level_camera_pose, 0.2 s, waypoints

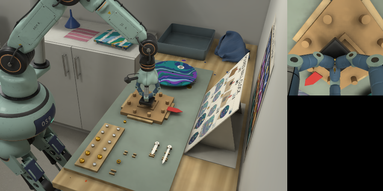R 28 754 1043, 1 100 -1, 10 1 100, 3, tips 0 -10 132, 8 5 132, -8 5 132. Base. Camera 836, 1 58 82, 100 -2 0
R507688511501600499510501600003t500500500i500500500m500500500 B500500500

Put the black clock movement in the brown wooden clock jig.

R508689516501600500510500600000t500504498i496497497m506497496
